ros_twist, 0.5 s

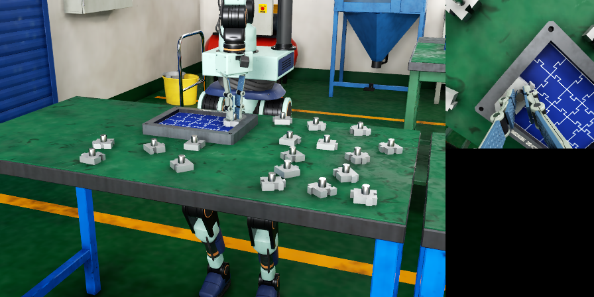R 330 103 56, 0 0 -100, 84 -55 0, 17. Base. Camera 1764 652 480, -87 -36 -33, -38 93 0

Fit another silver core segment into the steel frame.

twist: {linear: {x: 0.000, y: 0.000, z: -0.002}, angular: {x: 0.00, y: 0.00, z: 0.00}}
gripper: {position: 0.028}
cmd_vel: {linear: {x: 0.000, y: 0.000}, angular: {z: 0.000}}
